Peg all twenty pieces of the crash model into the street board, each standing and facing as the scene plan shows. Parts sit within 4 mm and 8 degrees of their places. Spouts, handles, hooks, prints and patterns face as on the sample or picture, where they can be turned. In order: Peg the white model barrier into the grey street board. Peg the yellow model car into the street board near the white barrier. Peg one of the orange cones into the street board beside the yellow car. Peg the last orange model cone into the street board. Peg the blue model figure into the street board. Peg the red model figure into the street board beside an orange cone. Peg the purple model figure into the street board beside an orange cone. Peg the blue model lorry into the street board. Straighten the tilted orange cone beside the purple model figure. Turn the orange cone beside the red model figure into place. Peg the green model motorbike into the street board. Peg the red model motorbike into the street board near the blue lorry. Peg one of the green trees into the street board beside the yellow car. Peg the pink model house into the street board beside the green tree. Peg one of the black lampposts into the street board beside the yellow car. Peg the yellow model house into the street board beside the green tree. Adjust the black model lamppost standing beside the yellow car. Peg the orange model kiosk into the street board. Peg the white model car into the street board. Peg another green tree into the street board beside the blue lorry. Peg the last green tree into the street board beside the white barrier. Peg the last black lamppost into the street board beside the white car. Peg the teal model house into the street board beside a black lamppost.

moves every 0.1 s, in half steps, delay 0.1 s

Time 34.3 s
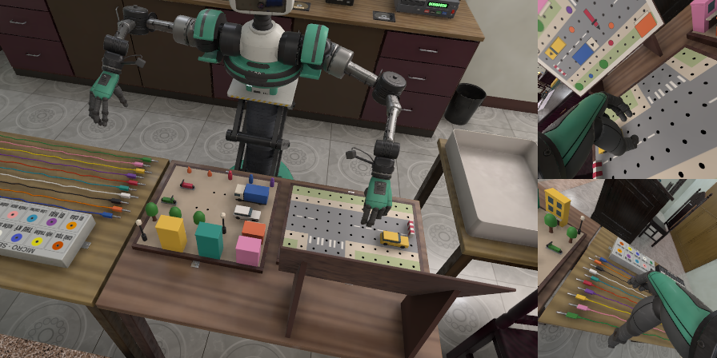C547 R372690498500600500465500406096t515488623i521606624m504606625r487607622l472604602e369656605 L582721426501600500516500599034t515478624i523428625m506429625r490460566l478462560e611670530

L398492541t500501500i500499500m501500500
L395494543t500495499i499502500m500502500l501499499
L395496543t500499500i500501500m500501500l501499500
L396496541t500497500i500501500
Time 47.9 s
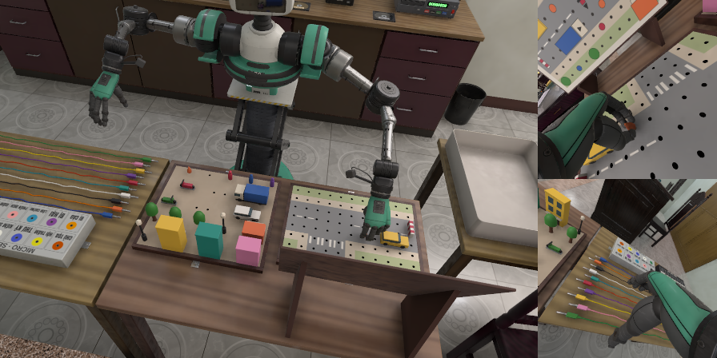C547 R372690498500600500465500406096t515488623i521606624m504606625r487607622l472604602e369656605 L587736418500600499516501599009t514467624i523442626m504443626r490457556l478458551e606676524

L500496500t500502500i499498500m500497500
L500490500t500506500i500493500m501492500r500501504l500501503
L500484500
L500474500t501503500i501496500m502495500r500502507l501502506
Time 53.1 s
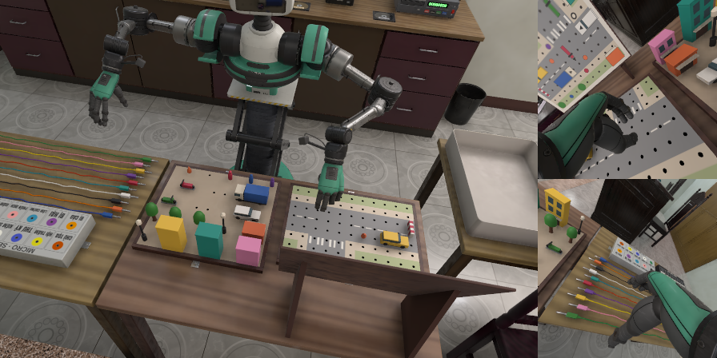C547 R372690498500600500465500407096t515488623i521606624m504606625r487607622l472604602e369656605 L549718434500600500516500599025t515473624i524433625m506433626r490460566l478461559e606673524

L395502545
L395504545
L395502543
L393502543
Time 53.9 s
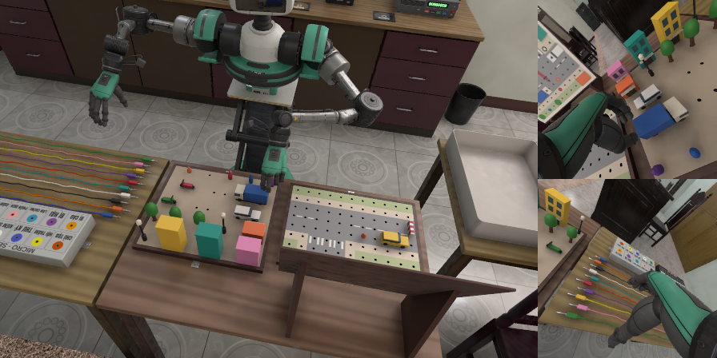C547 R372690498500600500465500406096t515488623i521606624m504606625r487607622l472604602e369656605 L503719453500600500516500599025t515473624i524433625m506433626r490460566l478461559e587680508

L395502545
L393502543e410508469
L393502543e408504475
L395502543e404504481
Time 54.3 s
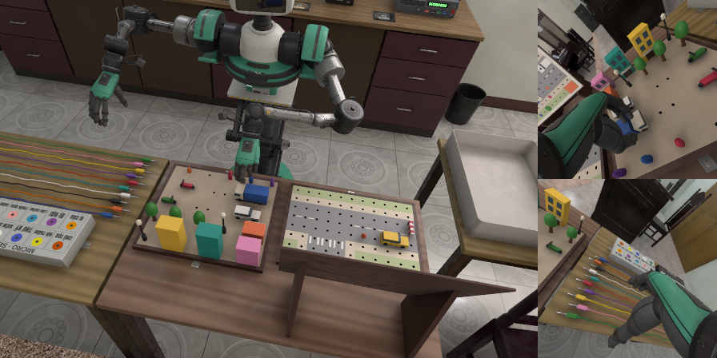C547 R372690498500600500465500407096t515488623i521606624m504606625r487607622l472604602e369656605 L482720462501600501516499599025t515473624i524433625m506433626r490460566l478461559e569683501

L395502545e402506489
L395502545e400504495
L393504545e398502501
L395510545e400502509
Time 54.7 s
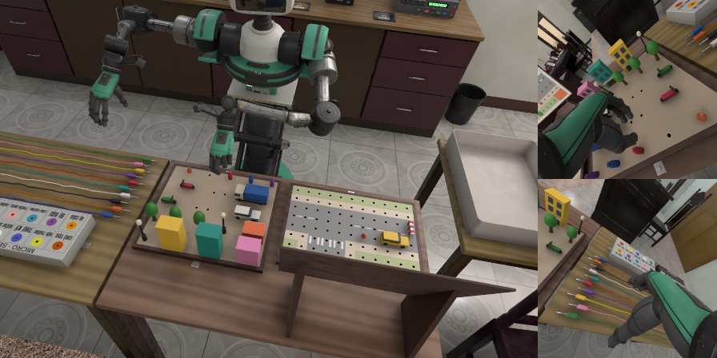C547 R372690498500600500465500407096t515488623i521606624m504606625r487607622l472604602e369656605 L460720471501600500516499599025t515473624i524433625m506433626r490460566l478461559e549684499

L399516543e404502517
L412522537e418496519
L428530531e436486513
L454534519e460480506
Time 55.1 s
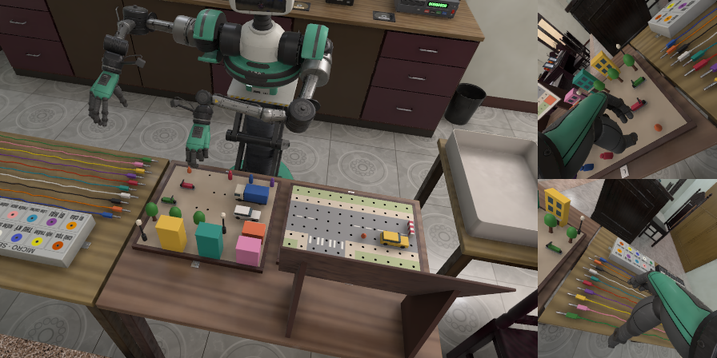C547 R372690498500600500465500407096t515488623i521606624m504606625r487607622l472604602e369656605 L442722478501600500516499599025t515473624i524433625m506433626r490460566l478461559e529684501

L476534510e480482500
L492524502e496490500
L500514500
L500506500
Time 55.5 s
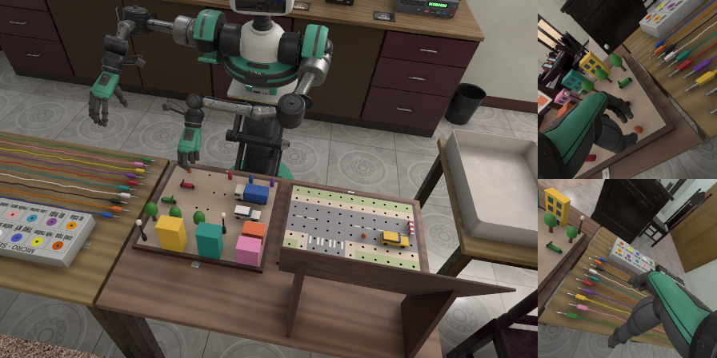C547 R372690498500600500465500406096t515488623i521606624m504606625r487607622l472604602e369656605 L433730482501600500516500599025t515473624i524433625m506433626r490460566l478461559e523680502

hold
L500500500
hold
hold
L500504500
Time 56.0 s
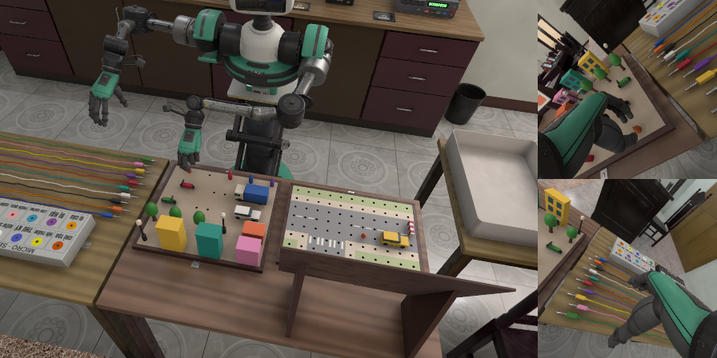C547 R372690498500600500465500406096t515488623i521606624m504606625r487607622l472604602e369656605 L433731482501600500516500599025t515473624i524433625m506433626r490460566l478461559e523681502

L500512500
L500524500
L500530498t500496500i500502500m500503500
L500530500t500494500i500504500m500505500
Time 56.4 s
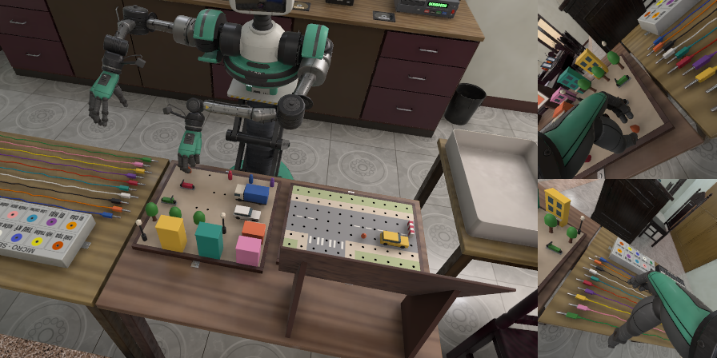C547 R372690498500600500465500406096t515488623i521606624m504606625r487607622l472604602e369656605 L433733482501600500516500599025t515473624i524433625m506433626r490460566l478461559e523682503

L502524500t500494500i500504500m500505500
L500514500t500495500i500504500m500506500
Lt500495500i500504500m500506500
Lt501500500i500504500m500506500
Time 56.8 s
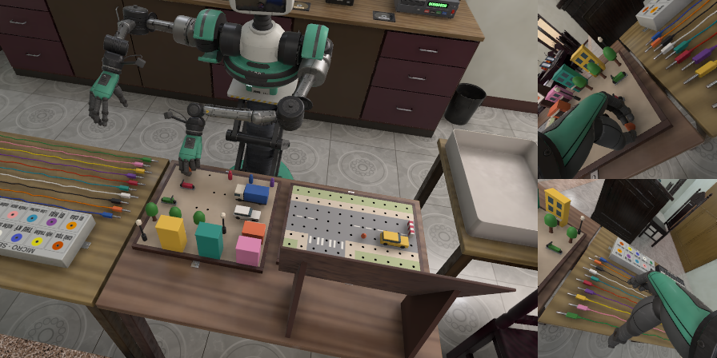C547 R372690498500600500465500406096t515488623i521606624m504606625r487607622l472604602e369656605 L433738482501600500517500599014t514468625i524437625m506440626r490460566l478461559e523684504

Li500505500m500501499
Lt500501499i500505500m500500499
Li500505500
Li500505500
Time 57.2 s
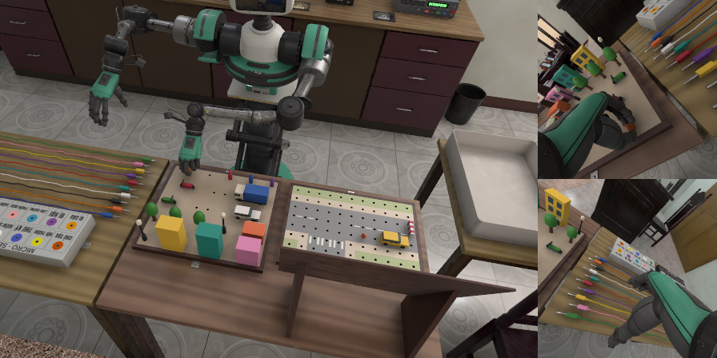C547 R372690498500600500465500406096t515488623i521606624m504606625r487607622l472604602e369656605 L433738482501600500517500599012t515469624i524443626m506441625r490460566l478461559e523684504

Lt501495499i500501499m500502499
Lt501490498i499502499m500504499r500500497l501499498
hold
Lt501492498m500503499r500500497l501500497
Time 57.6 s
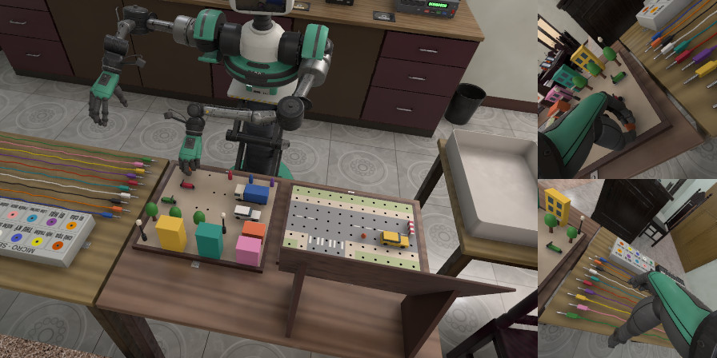C547 R372690498500600500465500406096t515488623i521606624m504606625r487607622l472604602e369656605 L433738482500600500516500599010t515468624i524444625m506441625r490460565l479461559e523684504

Lm500504498r500500497l500500498
Li499503498r500500497l500500498
L502496500r500500497l500500498
L502492500
L500488500r500499498l500499498
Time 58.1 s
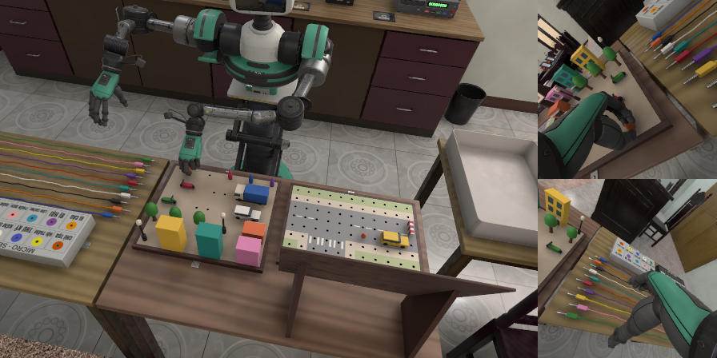C547 R372690498500600500465500406096t515488623i521606624m504606625r487607622l472604602e369656605 L433738482501600500516500599009t515467624i523443625m507442625r490460561l479460555e523684504

L500486500
hold
L500494500r499499499l500499498
hold
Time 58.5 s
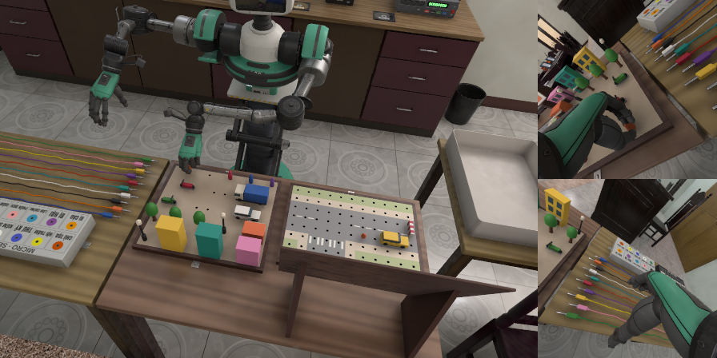C547 R372690498500600500465500406096t515488623i521606624m504606625r487607622l472604602e369656605 L433736482501600500517500599010t515467624i523443625m507442625r490459559l479459554e523683503

hold
hold
L500492500
L500486500
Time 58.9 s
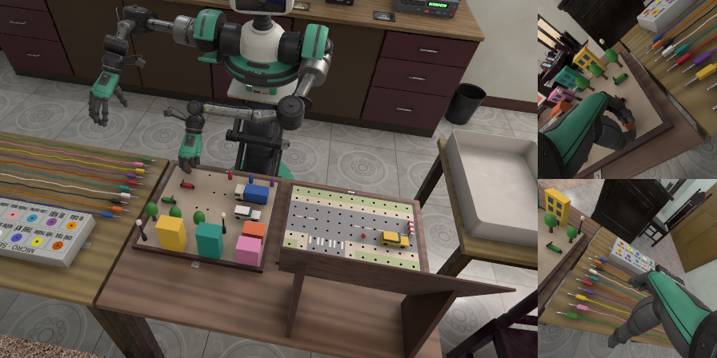C547 R372690498500600500465500406096t515488623i521606624m504606625r487607622l472604602e369656605 L433736482501600500516500599010t515467624i523443625m507442625r490458558l478459552e523683503

L502488500
L506496500
L510500498
L514502498
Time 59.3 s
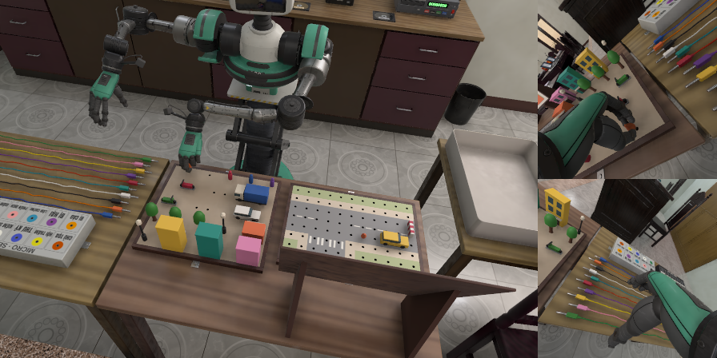C547 R372690498500600500465500406096t515488623i521606624m504606625r487607622l472604602e369656605 L434734482501600500516500599010t515467624i523443625m507442625r490458558l478459552e523683503

L510504500
L504506500e506496496
L500508500
L500508500
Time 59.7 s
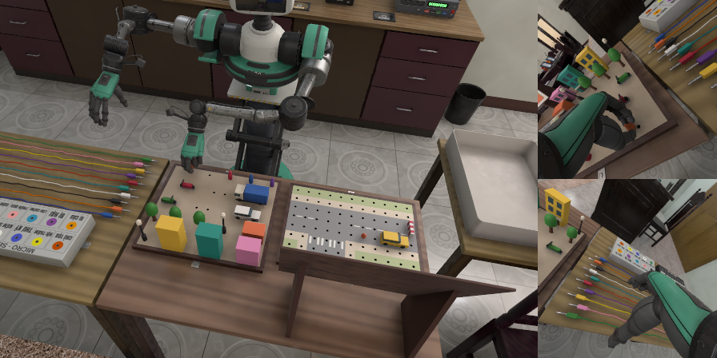C547 R372690498500600500465500406096t515488623i521606624m504606625r487607622l472604602e369656605 L435735481500600500517500599009t515467624i523443625m507442625r490458558l478459552e525683502

L500508500
hold
hold
L502496500t500492498i500503500m499504499r500499499
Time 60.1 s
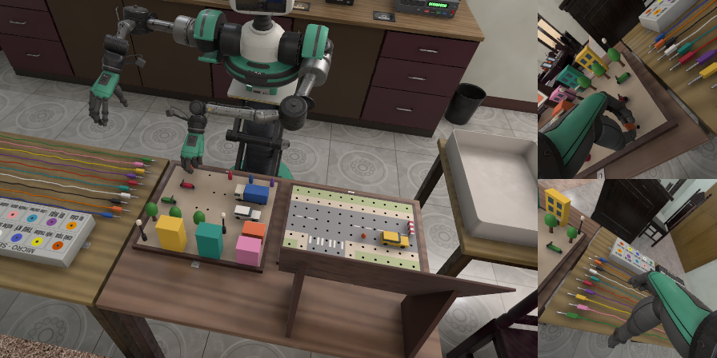C547 R372690498500600500465500406096t515488623i521606624m504606625r487607622l472604602e369656605 L435735481500600500517500599009t515467624i523443625m507442625r490458558l478459552e525683502

L504482500t501486496i499506499m499507497
L516466496t501484495i499507498m499508496
L532454490500496500500t501484495i499508497m500509496r500499499
L562452481500492500500t501484495l500500499
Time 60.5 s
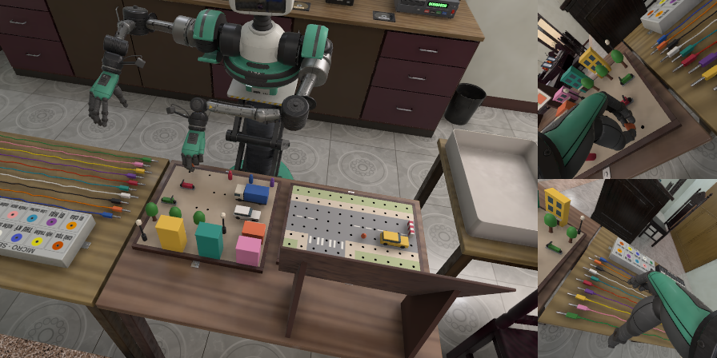C547 R372690498500600500465500406096t515488623i521606624m504606625r487607622l472604602e369656605 L437731481501600500516500599008t515466624i524444625m506442625r490458557l478459552e526682501

L586458473500490500500e574482479
L602470469500488498500r500500499e588484481
L606476467500488498500e590488487
L608484467502486498500e592494495
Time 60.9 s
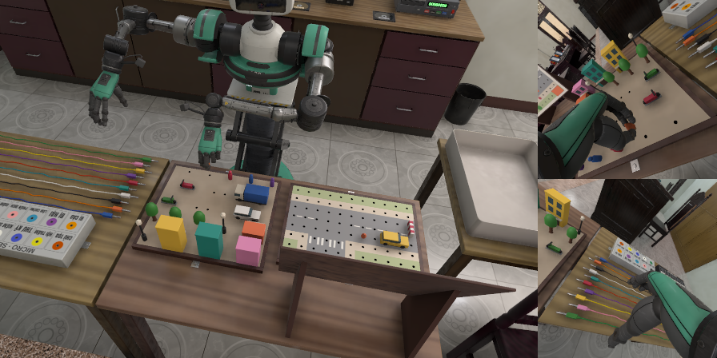C547 R372690498500600500465500406096t515488623i521606624m504606625r487607622l472604602e369656605 L455723475501600500509500600008t515466624i524444625m507442625r490457556l478459551e540678497

L606486465502486498500e592492501
L606488467500486498500e590492507
L606490467500488496500e588492511
L608490467500488496500e588490517
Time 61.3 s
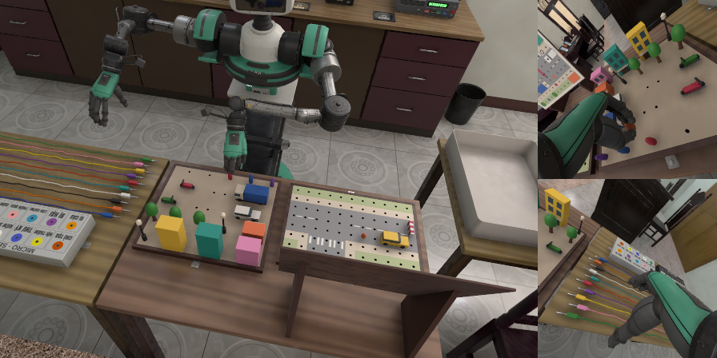C547 R372690498500600500465500406096t515488623i521606624m504606625r487607622l472604602e369656605 L477720468501600500499500600008t515466624i524444625m507442625r490457556l478459551e559677497

L606488465500486498500e586488523
L606488467500486498500e580486527
L606490467502486498500e576486531
L606490467502488498500e574484535
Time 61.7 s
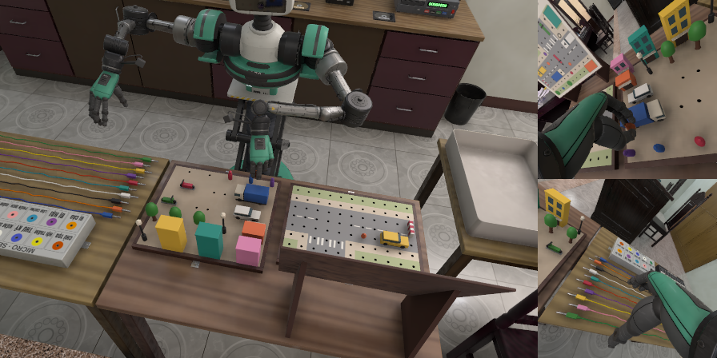C547 R372690498500600500465500406096t515488623i521606624m504606625r487607622l472604602e369656605 L498718461503600501490500599008t515466624i524444625m507442625r490457556l478459551e577675502

L606490467500488498500
L606490467500488496500
L606490467500486498500
L606488467500486498500
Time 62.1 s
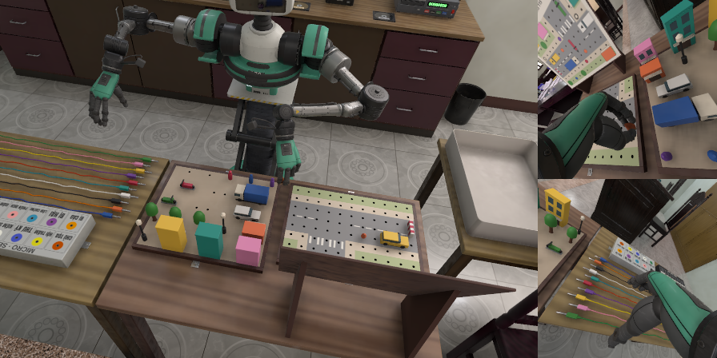C547 R372690498500600500465500406096t515488623i521606624m504606625r487607622l472604602e369656605 L518717455504600501482499598008t515466624i524444625m507442625r490457556l478459551e592672510

L606490467500486498500
L606498467500488498500e544484543
L606508467500488498500e538486540
L600524469500488498500e532490536
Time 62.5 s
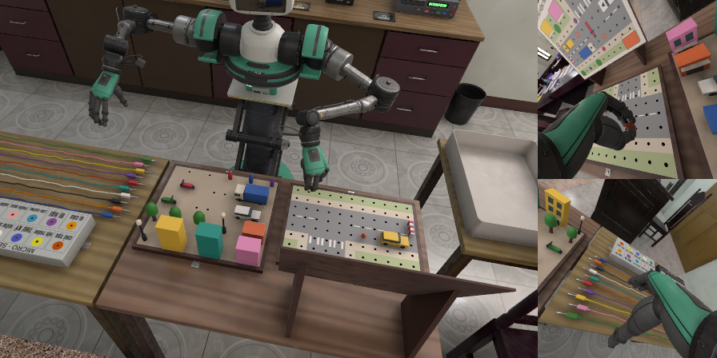C547 R372690498500600500465500406096t515488623i521606624m504606625r487607622l472604602e369656605 L542715448505600502472499596008t515466624i524444625m507442625r490457556l478459551e602669519

L590542471500488498500
L566558479500492498500
L540566486500494500500
L518558494
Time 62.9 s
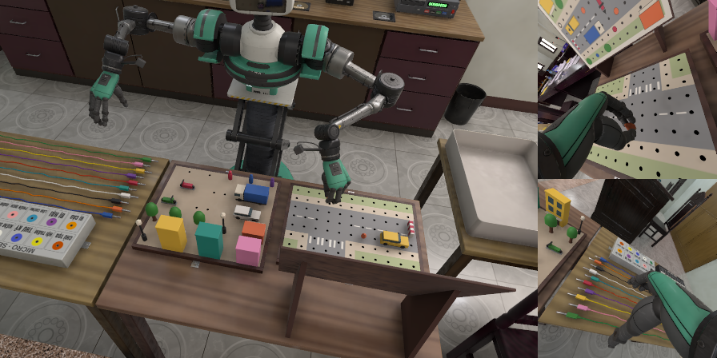C547 R372690498500600500465500406096t515488623i521606624m504606625r487607622l472604602e369656605 L558725442506600503466499594008t515466624i524444625m507442625r490457556l478459551e608669525

L506546498
L502528500
L500516500
L500506500
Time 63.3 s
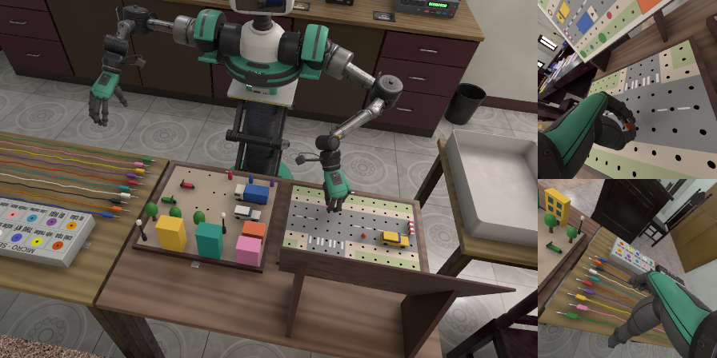C547 R372690498500600500465500406096t515488623i521606624m504606625r487607622l472604602e369656605 L560733442505600503465499594008t515466624i524444625m507442625r490457556l478459551e608671525

hold
hold
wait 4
L500502500
L500506502
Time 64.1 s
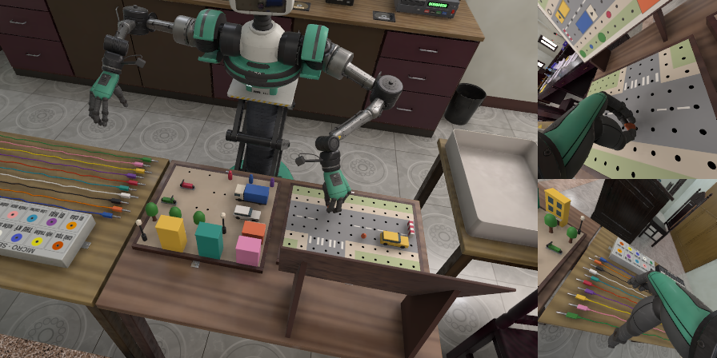C547 R372690498500600500465500406096t515488623i521606624m504606625r487607622l472604602e369656605 L560734442505600503465499594008t515466624i524444625m507442625r490457556l478459551e608671525

L500510502
L500512502
L500508500
hold
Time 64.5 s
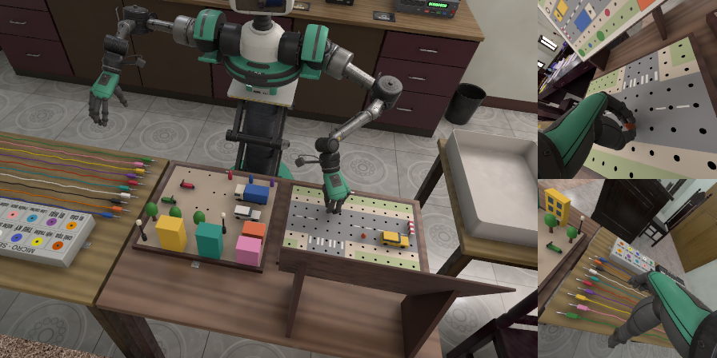C547 R372690498500600500465500406096t515488623i521606624m504606625r487607622l472604602e369656605 L560735442505600503465499594008t515466624i524444625m507442625r490457556l478459551e607672525

hold
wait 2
L500508502500500502500t503476490i497511495m499514493
L502512504498500504500t504470487i496514494m499516491
L502516504498500504500m498517491
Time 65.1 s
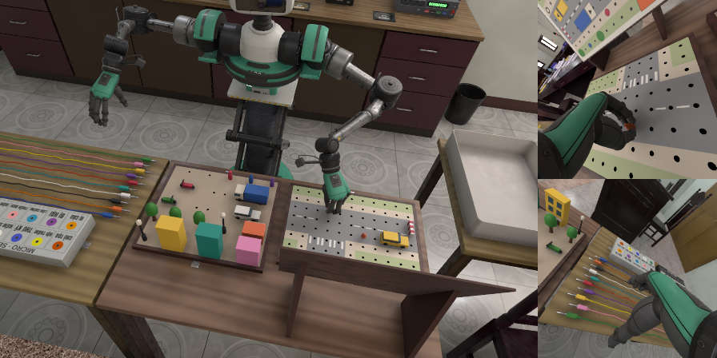C547 R372690498500600500465500406096t515488623i521606624m504606625r487607622l472604602e369656605 L560736442505600502465500594007t515466624i524445625m507442625r490457556l478459551e607672525

L502518504
Lt505470487i497514494
Lt504471487i497515494m504511495
hold
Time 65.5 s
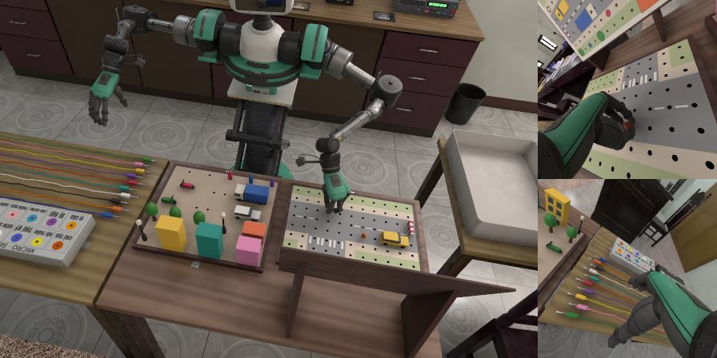C547 R372690498500600499465500407096t515488623i521606624m504606625r487607622l472604602e369656605 L560736442503600501465500594003t514463623i523444625m501446623r490457556l478459551e608672526

hold
L502514500
hold
hold
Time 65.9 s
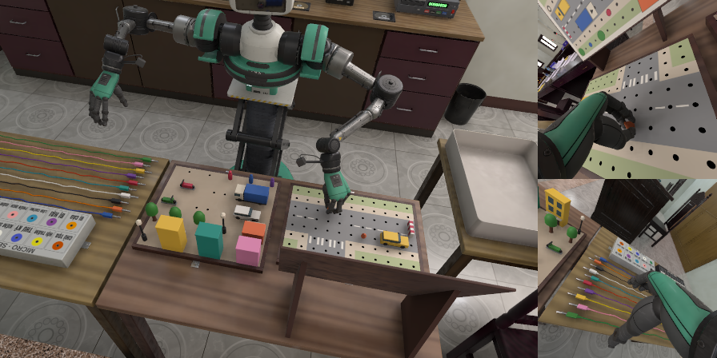C547 R372690498500600500465500406096t515488623i521606624m504606625r487607622l472604602e369656605 L560736442503600501465500594004t516463623i524443626m504444624r490457556l478459551e608672526

hold
L502506500t501485495i498509497m501507497
L500498498t500499500i500501500m500501500
L500498498t500501500i500499500m500499500
Lt500501500i499498500m500498500
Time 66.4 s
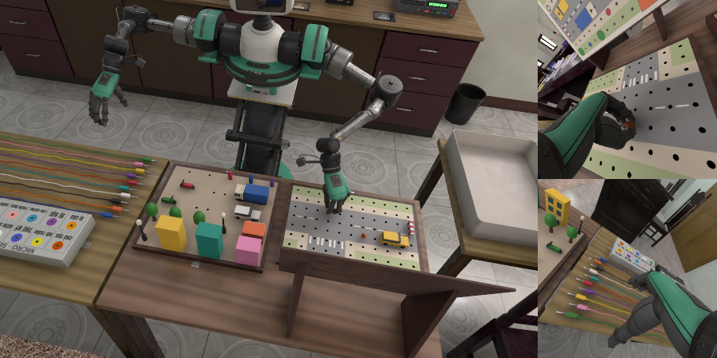C547 R372690498500600500465500406096t515488623i521606624m504606625r487607622l472604602e369656605 L560736442503600501465500594005t516463624i524442626m504444625r490457556l478459551e608672526

L500498500t500501499i499498499
L500496500t500502500i499498500m500497500
L500490498t499507500i500492499m501492500r500500503l500500502
L500484500t499507500i500492499m501490500r500501504l500501503
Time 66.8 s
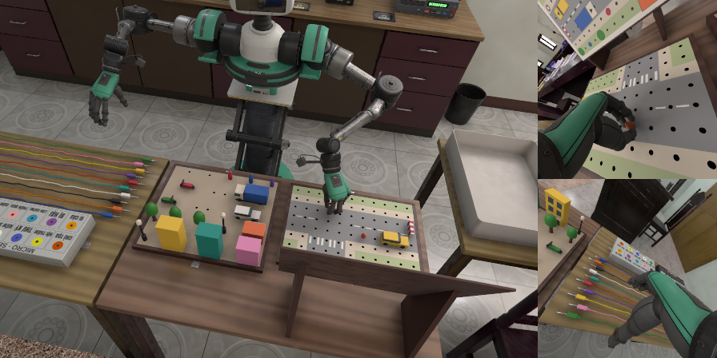C547 R372690498500600500465500407096t515488623i521606624m504606625r487607622l472604602e369656605 L560736442503600502465500594011t516466624i524439626m504441625r490457556l478459551e608672526

L500474500t499505500i500495499m502493500r500503505l501502506
L500470502i500499500m502498500r500502506l501501503
L502478500500500502500t500500501i500502501r500500504
L504492500498500506500r500499503l500500502
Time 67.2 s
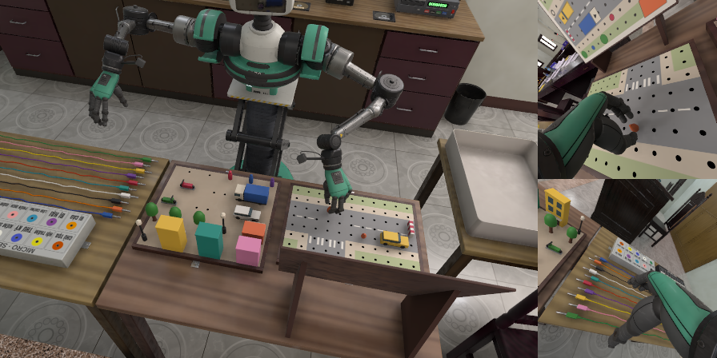C547 R372690498500600500465500407096t515488623i521606624m504606625r487607622l472604602e369656605 L560731442503600501465500594025t515473624i524433625m506433625r490460561l478460556e609671527

Li500501500r500500502
hold
Lr500501501l500500502
Lt500496500i500504500m500502501r500500501l501501502
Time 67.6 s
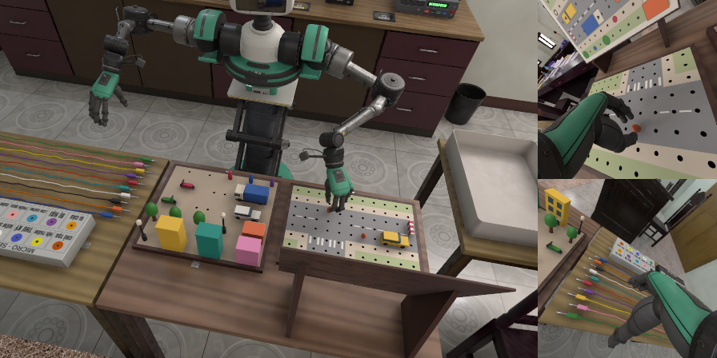C547 R372690498500600500465500406096t515488623i521606624m504606625r487607622l472604602e369656605 L561730442500600500464500593024t515473625i524434625m506433625r490459565l478460558e609670528

Lt500494500i500505500m500504501r500500501
Li500505500m500504500l501500501
Lt500494500i500506500m500506500
Lt500495500i500505500m500506500
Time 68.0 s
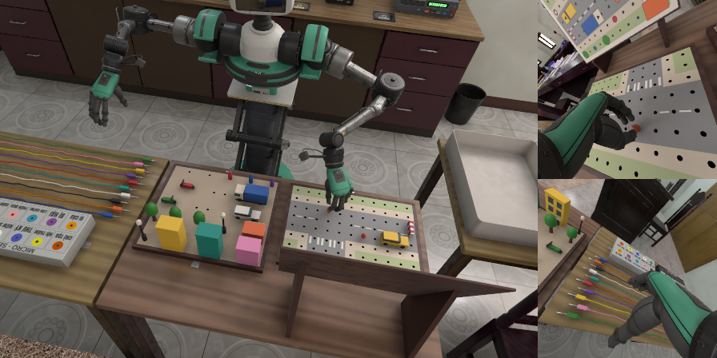C547 R372690498500600500465500406096t515488623i521606624m504606625r487607622l472604602e369656605 L561730442500600500464500593014t515467625i524439625m506437625r490460566l479461560e609670528

Lt500495500i500506500
L500498500t500495500i500506500m500506500
Lt500495500i500506500m500506500
Lt500495500m500506500
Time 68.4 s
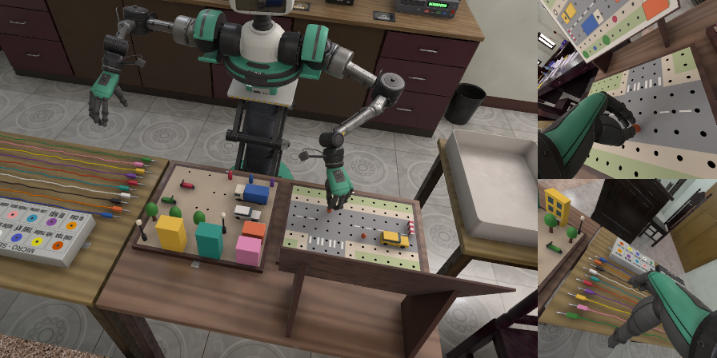C547 R372690498500600500465500406096t515488623i521606624m504606625r487607622l472604602e369656605 L561730442500600500465500593003t515462625i524445626m506443626r490460566l479461560e609670528

Lt500496499m500502499
Lt500491497i499505498m499503498r500500499l500500499
Lt501485494i498508497m499506496r500500497l500500497
Lt500493498i499504499m500503499l501500497
Lt501496499i499502499m500501500r500500497
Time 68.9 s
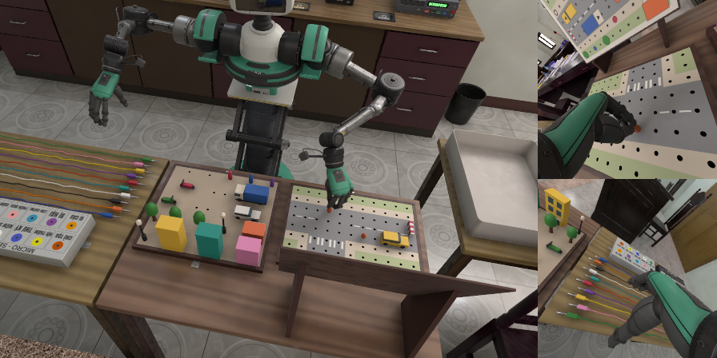C547 R372690498500600500465500406096t515488623i521606624m504606625r487607622l472604602e369656605 L561730442500600500465500593000t515457624i524450625m506448625r490460565l479461559e609670528

L500502500r500500497l500500498
L500508500
L500514500r500499498l500499498
L500520500t501493498i499504499m500503499l500499499
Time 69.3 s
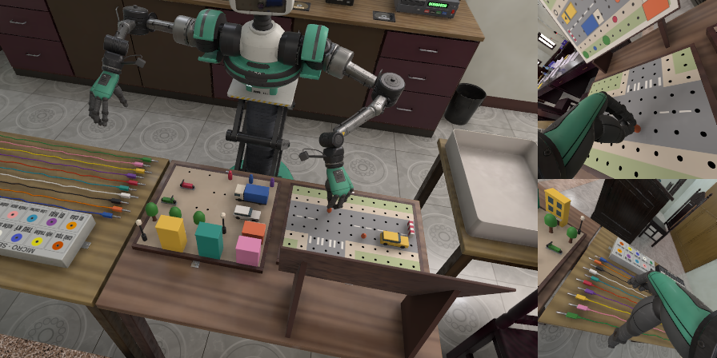C547 R372690498500600500465500406096t515488623i521606624m504606625r487607622l472604602e369656605 L561730442500600500464500593000t515457624i524449625m506448625r490460562l479461556e609670528

L502528502
L504534502502500500500
L506534502m500502499l500500501
L506536504
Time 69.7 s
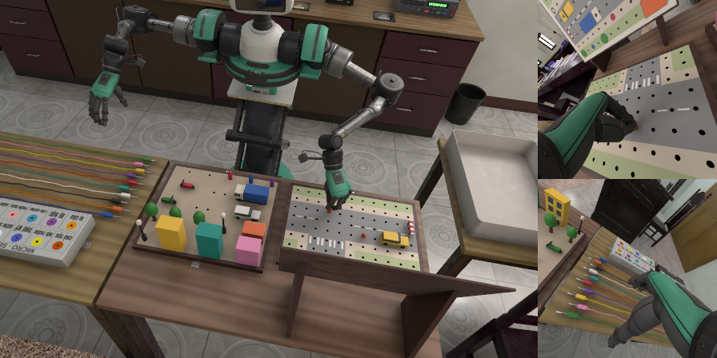C547 R372690498500600499465500407096t515488623i521606624m504606625r487607622l472604602e369656605 L560733442500600500465500594000t515454624i524452625m506449624r490459561l478460555e609671528

L506540504
L508538502
hold
hold
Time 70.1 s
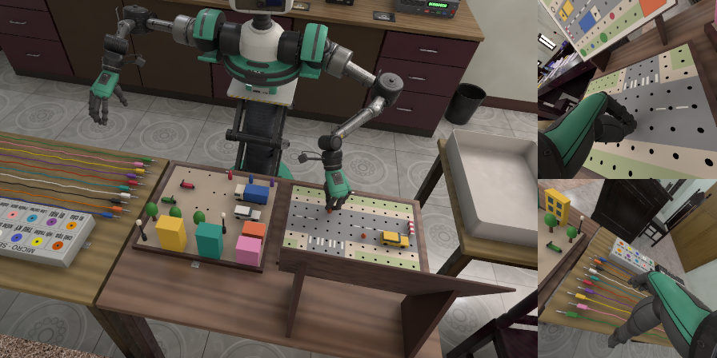C547 R372690499500600499465499407096t515488623i521606624m504606625r487607622l472604602e369656605 L560734443500600499465501594000t515456624i524452625m505452622r490459561l478460555e609672528

L508526496t501492497
Lt501491497i498502499m501499501l501500499
Lt501490496r500500499
Lt502488496i498503499m500500501l500500498
Lt502487495m500501500r500499498
L508522496
L506496492t502492497i499500500m501498501r500500501l501500501e500490496
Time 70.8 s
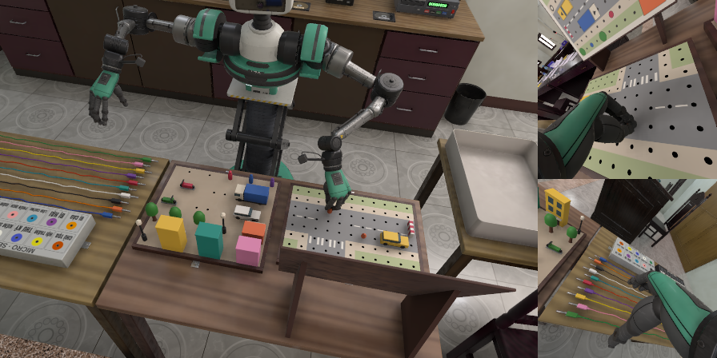C547 R372690499500600499465499406096t515488623i521606624m504606625r487607622l472604602e369656605 L560736443500600499465501594000t514457624i524453624m505453622r490459559l478460554e609672528

L504468490t501498499i500497500m501496502l500500502
L498454490t501509500i501490500m501489502r500503504l501501506
L490456500500502500500t500516501i501486501m501485502r500503504l500501505
L468462516500508500500t500517501i500485501m500485501r500502503
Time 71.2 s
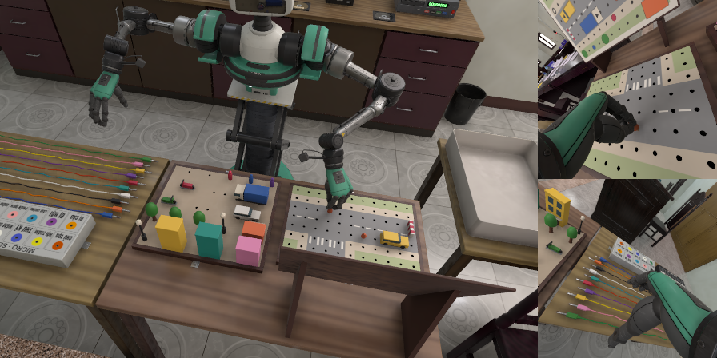C547 R372690498500600500465500406096t515488623i521606624m504606625r487607622l472604602e369656604 L560731442500600500465500593000t515456624i524449625m506448624r490459561l478460556e610670528

L446460525500512500500i499489500r500500502
L422466535502518500500
L406474541502520500500r500499501
L397480545500522500500i500499500r500499501
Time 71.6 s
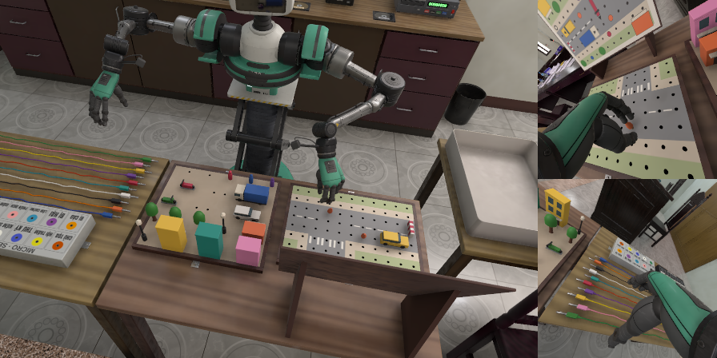C547 R372690498500600500465500407096t515488623i521606624m504606625r487607622l472604602e369656605 L550723447500600501472499596024t515473625i524434625m506434625r490461564l478461559e609669526

L395484547500522500500e472504466
L397488547500524500500r500499501
L395490545500524500500
L395494545502522500500
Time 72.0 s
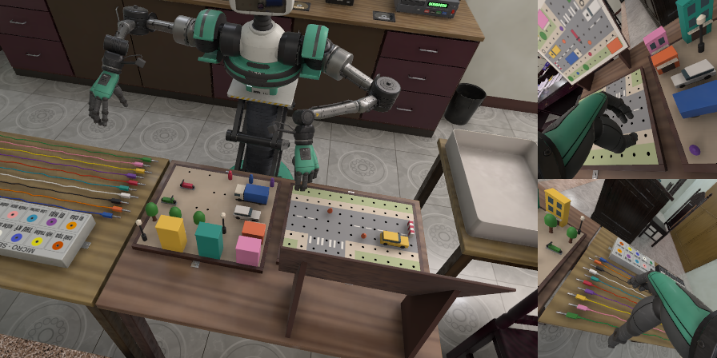C547 R372690498500600500465500406096t515488623i521606624m504606625r487607622l472604602e369656605 L529719456500600500488500599025t515473625i524433625m506433625r491460565l478461559e603670519

L395496545502522500500
L395500545500524500500e445510455
L397504547500524502500
L412512541500520502500
